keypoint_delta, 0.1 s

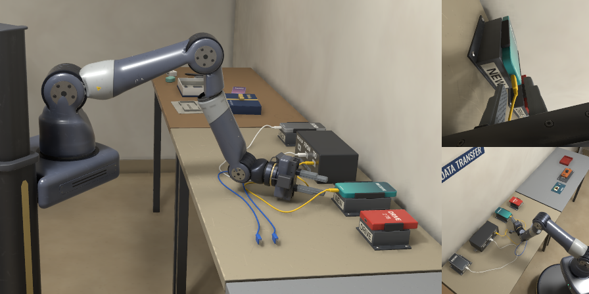R 299 639 1649, 94 7 -33, 8 -100 1, 27. Base. Camera 696, 1 31 95, 100 -5 0

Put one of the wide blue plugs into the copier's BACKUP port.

R483463505499506498500497497 B500500500
